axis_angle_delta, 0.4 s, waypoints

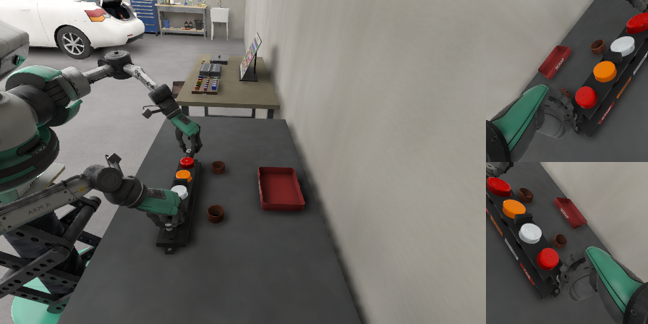R 529 -174 85, 1 0 -100, 91 42 1, 16, tips 14 31 124, 24 62 125, 6 62 124, -10 40 60, -21 40 54. L 528 171 84, 0 1 -100, -93 38 1, 16, tips 16 -31 124, 24 -61 125, 6 -62 124, -10 -40 60, -21 -39 55. Base. Camera 690 -605 596, 5 81 -58, 100 -2 5

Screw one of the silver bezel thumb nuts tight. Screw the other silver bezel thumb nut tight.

right position: 0.1 0.0 0.1; rotation: 0.01 0.00 -1.00 43.0; gripper: 0.1; thumb: 0.4 2.5 -1.0; index: -0.3 -1.3 -0.5; middle: -0.1 -1.0 -0.5; ring: 0.0 0.1 -0.3; little: 0.0 0.0 -0.1
left position: 0.1 0.0 0.0; rotation: -0.02 0.01 -1.00 42.4; gripper: 0.1; thumb: 0.2 -2.5 -0.9; index: -0.3 1.3 -0.5; middle: -0.1 1.1 -0.5; ring: 0.0 -0.1 -0.3; little: 0.0 -0.1 -0.2
base: 0.0 0.0 0.0
